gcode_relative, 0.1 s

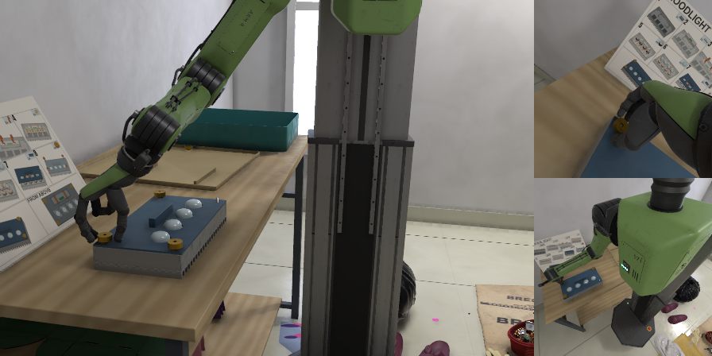R 383 -498 66, 0 2 -100, -3 -100 -2, 33, tips 16 23 124, 24 70 125, 6 70 125, -10 40 65. Base. Camera 1313 -136 461, -96 -7 -28, -8 100 2

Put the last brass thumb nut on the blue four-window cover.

G91 G1 X0.0 Y-0.3 Z4.9 A-0.2 B0.4 C0.5 S32.2
